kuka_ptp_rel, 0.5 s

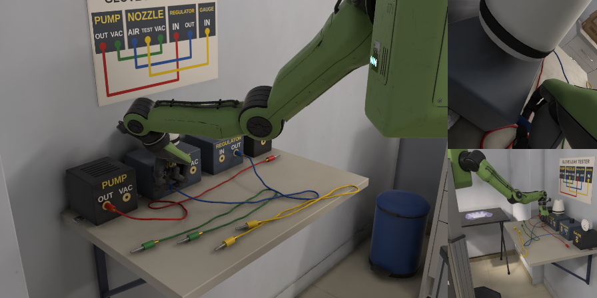R joints 33 25 54 -106 114, 483 -434 35, 5 22 -98, -68 -71 -19, 2, tips 18 34 106, 19 58 107, 7 45 63, -10 43 56. Torso joints 861. Base. Camera 313 613 570, 3 -93 -37, -100 -3 -1

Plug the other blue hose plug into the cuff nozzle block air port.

PTP_REL {A1 -10.43, A2 0.63, A3 16.60, A4 4.71, A5 12.10}
GRIP(0.0)
SET_thumb({thumb_x 0.4, thumb_y 1.6, thumb_z -1.0})
SET_index({index_x 0.5, index_y -1.6, index_z -1.2})
